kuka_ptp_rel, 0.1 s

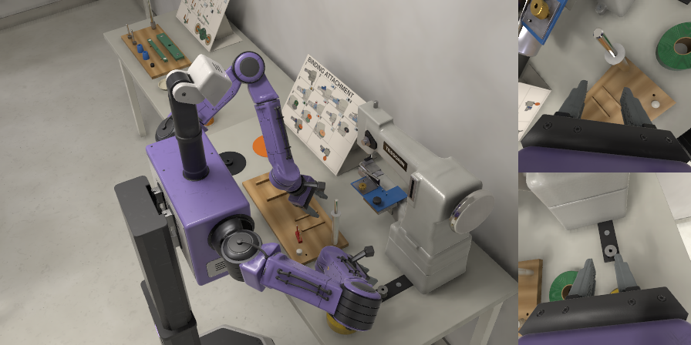R joints 96 60 42 129 -4 64 86, 455 -224 117, 64 3 -77, 4 -100 0, 34. L joints 122 11 38 125 35 54 59, 442 61 168, 52 -8 -85, -75 -53 -41, 58. Torso joints 825. Base. Camera -204 -1096 1627, 26 67 -70, 91 -42 -6

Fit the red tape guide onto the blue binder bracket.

L: PTP_REL {A1 -3.76, A2 0.74, A3 -0.38, A4 0.94, A5 -7.43, A6 5.55, A7 7.60}
